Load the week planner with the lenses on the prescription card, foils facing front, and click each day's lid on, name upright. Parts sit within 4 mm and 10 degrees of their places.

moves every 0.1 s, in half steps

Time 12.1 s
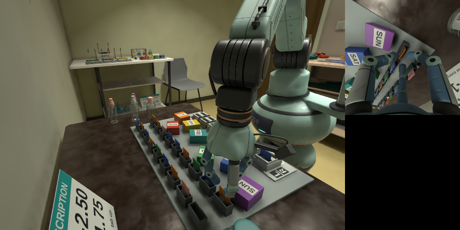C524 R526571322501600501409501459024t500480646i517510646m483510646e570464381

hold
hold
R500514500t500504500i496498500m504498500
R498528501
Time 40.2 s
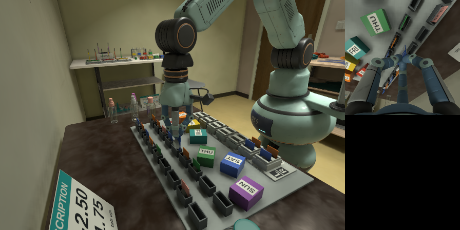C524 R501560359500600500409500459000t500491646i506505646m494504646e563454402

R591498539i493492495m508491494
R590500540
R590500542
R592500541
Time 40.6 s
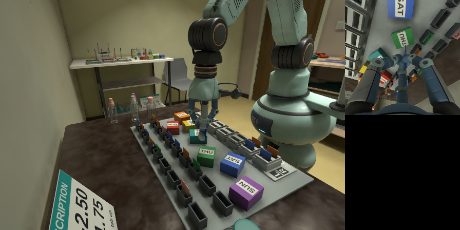C524 R523560370499600500409500459000t500491646i506504646m494504646e574442409

R591500539
R590500540
R590500542
R590502540
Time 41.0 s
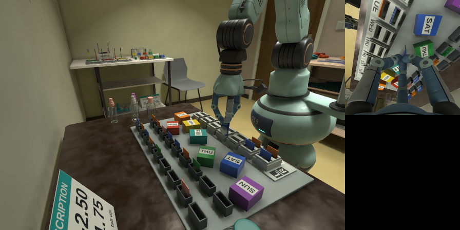C524 R543560379499600500409500459000t500491646i506504646m494504646e585433416

R577510533
R558516527
R530512514t500511494i494491495m507491494
R509504504
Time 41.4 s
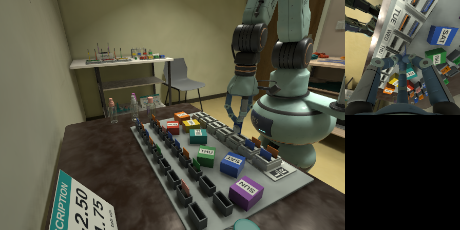C524 R554562384500600501409500459000t500491646i506504645m494504646e591430419

hold
hold
R499516498
R498532496500498500500
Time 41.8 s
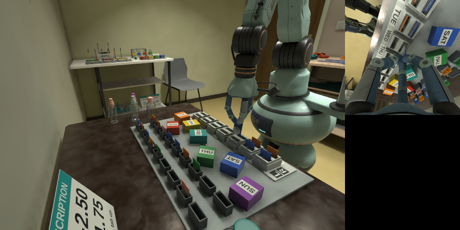C524 R554565384500600501409501459000t500491646i506504645m494504646e590430419

R499534498m506491495
R502532499
R503536501
R503540501
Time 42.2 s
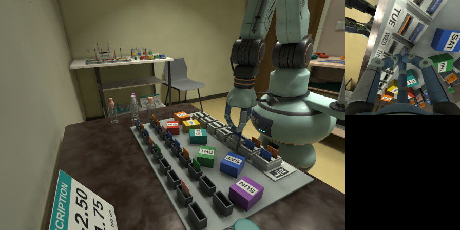C524 R554573384500600501409501458000t500491646i506504645m494503646e585434414

R500526500
hold
hold
Rt500512494i495491496
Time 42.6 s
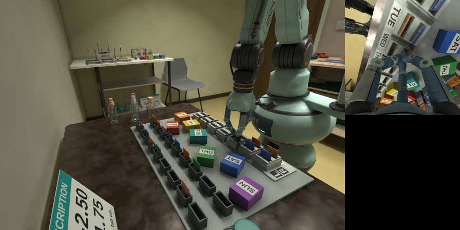C524 R554575384500600501409500458000t500491646i506504645m494503646e583435412

Rt500509496i496494497m504494497
R500502500t500503499i499498499m501498499
Rt500499500i501501500m499500500
R500500500t500497500i503502500m497501500
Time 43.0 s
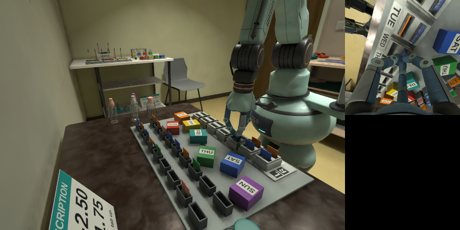C524 R554575384500600501409500458003t500489647i507505646m493504646e583436412

R500494500t500495500i504502500m496502500
R503488501t500490499i509504500m489506500
R497482499t500493499m491505500
R471478488i506503501
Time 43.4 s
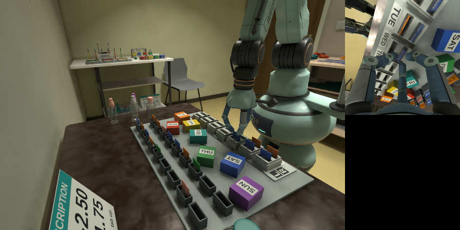C524 R553572383500600501409500458021t500480646i515508646m484509646e584434414

R442480473
R419488464
R406496460
R402500457
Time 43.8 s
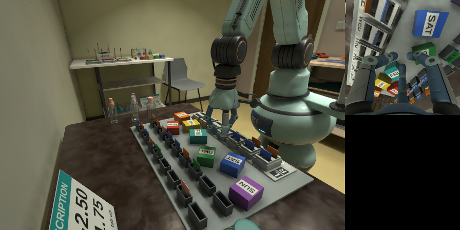C524 R538570376501600501409501458024t500480646i517509647m483510646e578438411

R402502457
R405500458m500500501
R405500458
R414504463
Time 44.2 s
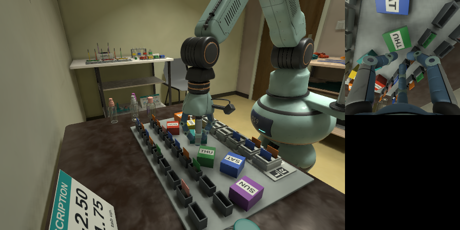C524 R514570366501600501409501458024t500480646i517509647m482510647e567448405

R429508471
R460508482
hold
R500498500
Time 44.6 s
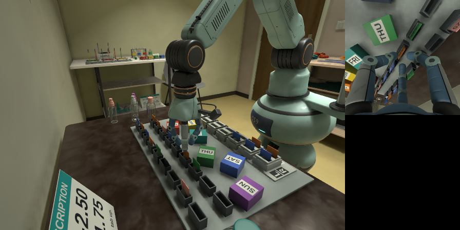C524 R507571362500600501409501458024t500480646i517509647m483510647e562455402

hold
R500502500t500504501i495498500m505497500
R499516498
R500528500t500505500i495497500m506497499
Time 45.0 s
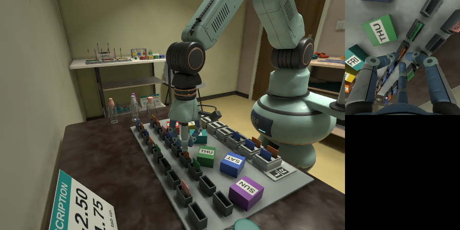C524 R507572362500600501409500458017t500483647i514508647m486508647e562455402

R500526500t500506500i495497500m506497500
R500518500t500506500i495497500m505497500
R500510500t500505500i495497500m505497500
Rt500506500i495497500m505497500
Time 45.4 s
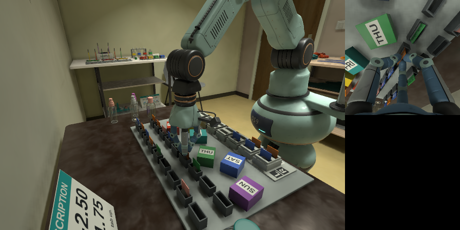C524 R507576362500600501409500458004t500489647i508505647m492505647e560457401

Rt500502499i498499499m502499499
Rt500505497i494496496m506496496
Rt500508495i490493493m510493493
Rt500511494i488492492m512492492
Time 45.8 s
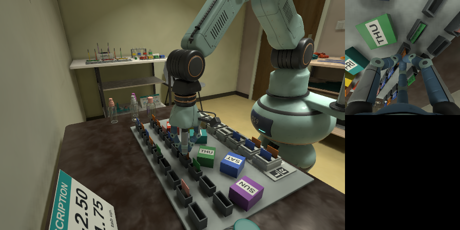C524 R507577362500600501409500458001t500491647i506504646m494504647e560457401

R500494500
R500466500
R505436502
R526424512500502500500
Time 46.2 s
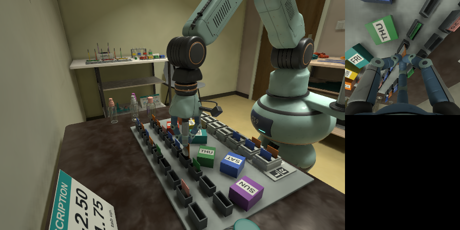C524 R508567363500600501409500458000t500491646i506504646m494504646e563453402

R549434522
R570458532
R586484537
R591498539
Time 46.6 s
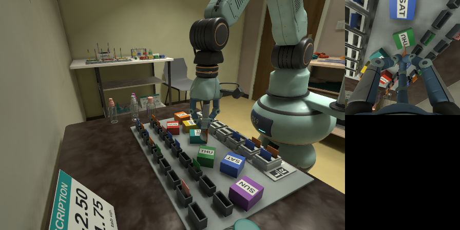C524 R524560370499600500409500459000t500491646i506504646m494504646e575441409

R592500541
R590500542
R590500542
R592500541
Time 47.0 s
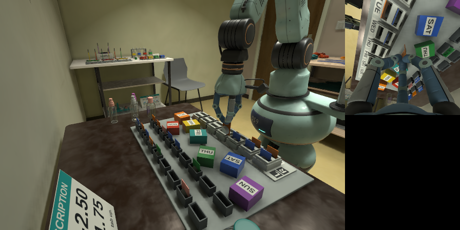C524 R545560380499600500409500459000t500491646i506504646m494504646e586433417

R590502540i490492493m511491493
R578510535
R560518526499502498500
R531514513
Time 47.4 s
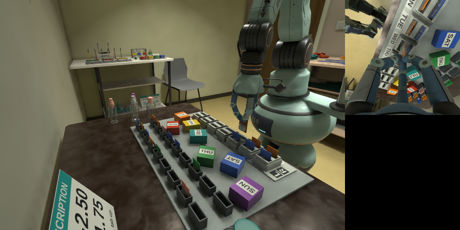C524 R560562387500600500409500460000t500491646i506504646m494504646e594428422

R509504504
hold
hold
R499516498
R497532499500502500500
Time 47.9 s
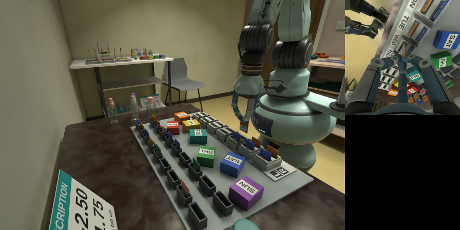C524 R560564387500600500409500460000t500491646i506504646m494504646e594429421

R497536499
R500532500
R503536501
R502540499
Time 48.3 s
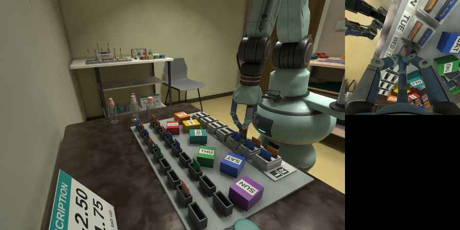C524 R560572387500600500408500460000t500491646i506504646m494504646e588432416

R500526500
R500508500
Ri490491493m510491493
hold
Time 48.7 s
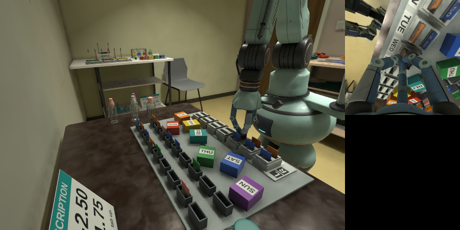C524 R560575387500600500408500460000t500491646i506504646m494504646e585434414

Rt500508497i492493495m507493495
Rt500503499i497498499m503498499
R500502500t500499500i501501500m499501500
R500500500t500497500i503502500m497502500
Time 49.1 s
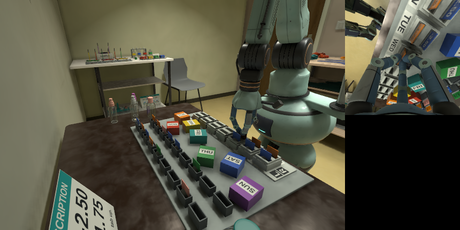C524 R560575387500600500408500460002t500489647i507504647m493504647e585434414

R500494500t500495499i504502499m496502499
R500488500t500490499i510505500m489506500
R496482500t500493499m491505500
R471478496t500496500
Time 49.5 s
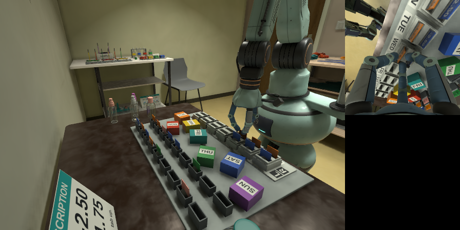C524 R560573387500600500408500460020t500480646i515509646m485509646e587433416

R442478491m498501500
R419488485
R404498483502498499500
R400500483
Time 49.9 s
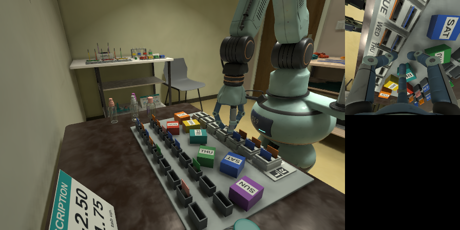C524 R544570384501600500408501460024t500480646i517510647m483510646e581436415

R402500482
R400500483
R400500483499498503500
R400500483
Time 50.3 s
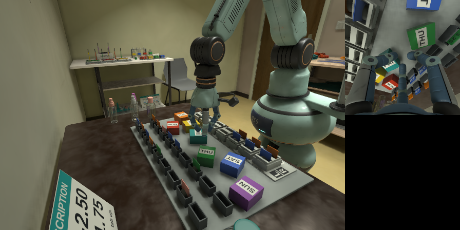C524 R522570380501600501409501459024t500480646i517510647m483510646e570443412

R402500482
R411504484
R428508487
R461506493
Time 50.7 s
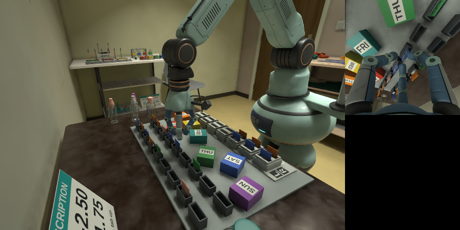C524 R502571376501600500409501459024t500480646i517510647m483510646e561453409

R487502497
hold
hold
R500516500t500505500i495497500m504497500
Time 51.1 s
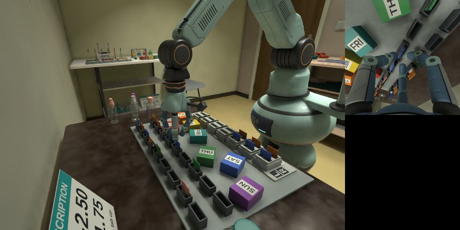C524 R501571376500600500409500459024t500480646i518510647m483510646e560454408

R500528500
R500528500t500505500i495497500m504497500
R500520500t500505500i495497500m504498500
Rt500505500i495497500m504498500
